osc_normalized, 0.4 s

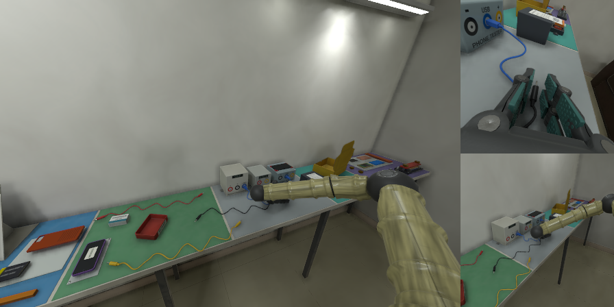R 792 -489 33, 23 -87 -44, -97 -25 -1, 22. Camera 141 -19 638, 90 -18 -40, -20 -98 0

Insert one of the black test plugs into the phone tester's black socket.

[-0.001, 0.016, -0.019, -0.004, 0.003, -0.016, 1.00]
